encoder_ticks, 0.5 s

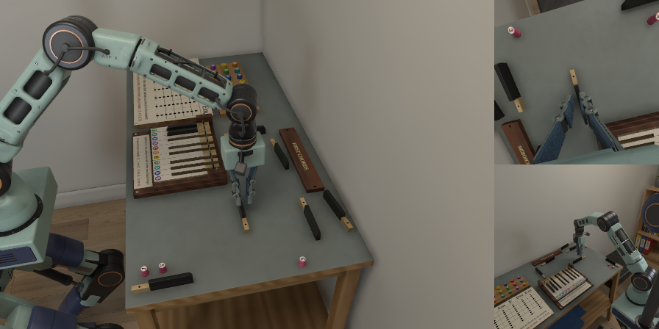R joints -9 40 -22 81 16 62 74, 598 -52 73, -1 0 -100, -100 -1 1, 15. Torso joints 222. Base. Camera 458 -790 839, 15 74 -66, 98 -21 -1
1947,2506,1802,2970,2225,2754,2888,15,222,0,0,2048

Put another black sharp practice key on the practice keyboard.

1948,2515,1801,2978,2227,2733,2891,15,222,0,0,2048
